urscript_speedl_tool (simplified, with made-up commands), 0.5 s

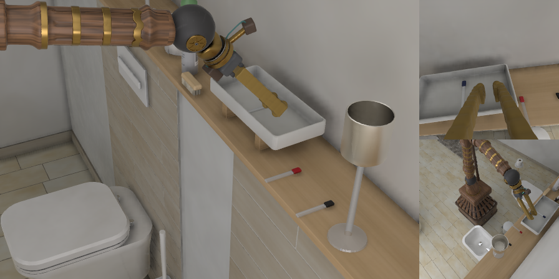R 154 798 1250, 58 75 33, 48 1 -88, 20. Camera 934, 1 59 81, 100 -1 0

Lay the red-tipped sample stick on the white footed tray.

speedl(in_tool([-0.087, 0.208, -0.051, -0.01, 0.12, 0.00]), a=5)
rq_move(219)
